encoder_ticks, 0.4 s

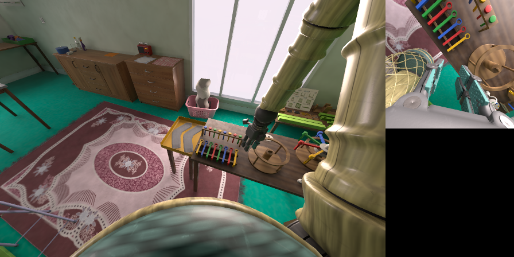R joints 146 9 -17 132 10 -13 -38, 517 -381 286, 0 0 -100, 15 -99 0, 38. Torso joints 777. Base. Head -8 46. Camera 130 -12 871, 69 -10 -72, -14 -99 0
3713,2154,1851,3548,2158,1896,1619,38,777,0,0,2048,1958,2572

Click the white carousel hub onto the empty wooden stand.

3714,2261,1730,3536,2114,1922,1580,38,777,0,0,2048,1960,2573
